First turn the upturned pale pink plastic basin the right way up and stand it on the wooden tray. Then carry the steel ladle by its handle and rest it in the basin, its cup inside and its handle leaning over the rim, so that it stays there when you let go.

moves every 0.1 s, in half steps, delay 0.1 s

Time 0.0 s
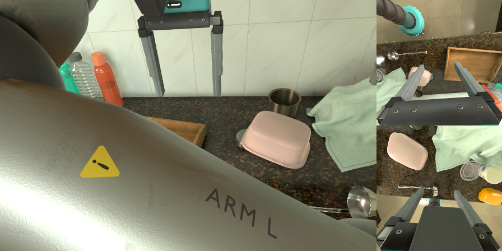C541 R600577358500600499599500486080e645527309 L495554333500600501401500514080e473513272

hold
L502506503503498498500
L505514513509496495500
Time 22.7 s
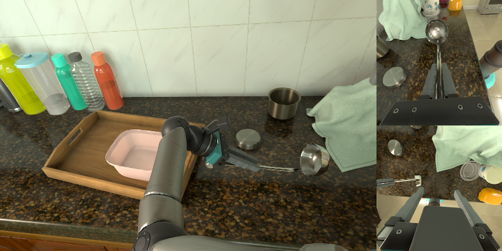C541 R600577358500600499599500486080e645527309 L531628354580560500500500400014e481592286

L444460503501492525500
L427452501499486531500
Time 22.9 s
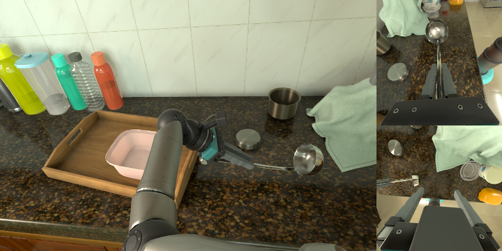C541 R600577358500600499599500486080e645527309 L526625354575566502502500400014e478589286

L415450501499482533500
L409452503497478534500
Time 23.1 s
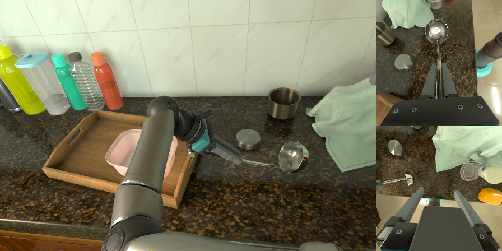C541 R600577358500600499599500486080e645527309 L518619354566575506508501400014e474583284

L407454504495472531500
L404458503493466527500
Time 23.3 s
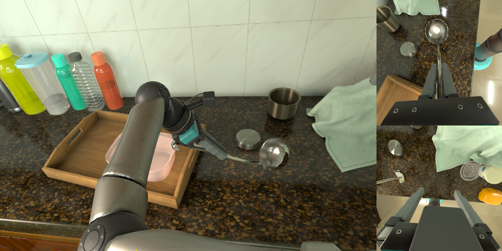C541 R600577358500600499599500486080e645527309 L507614355554583511518501402014e470576282

L402462502494462525500
L399464501494458522500
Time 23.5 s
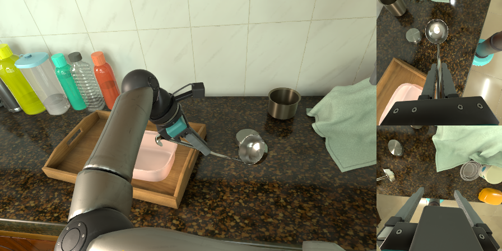C541 R600577358500600499599500486080e645527309 L497609355544589515531501405014e467569280

L401468500494456517500
L402470502495452515500e485428474
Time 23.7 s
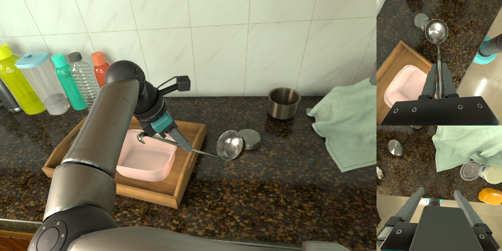C541 R600577358500600499599500486080e645527309 L486606355534592520546502411014e464563277

L404474503496450509500
L404478503499450505500e495436480
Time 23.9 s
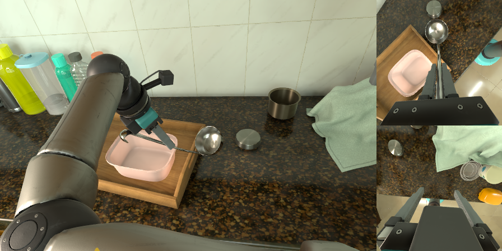C541 R600578358500600499599500486080e645527309 L475603355525594523562503421014e463555275

L408484501499450503500
L412488501500452500500
